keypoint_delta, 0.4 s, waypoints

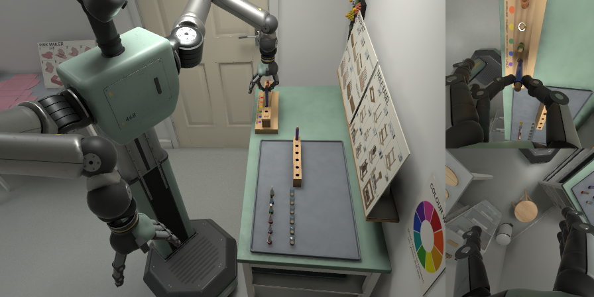R -264 691 361, 0 100 0, 72 0 70, 126, tips 0 -75 145, 23 74 147, 0 74 147, -23 74 147. L 98 911 1287, -5 100 1, 99 5 -14, 9, tips 0 12 144, 23 -77 145, 0 -14 146, -23 -77 145. Base. Camera 1114, -9 70 71, 99 12 0

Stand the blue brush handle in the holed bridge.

R499500500 L499544500490499501507500499t500491496i500500500m500515494r500500500 B500500500
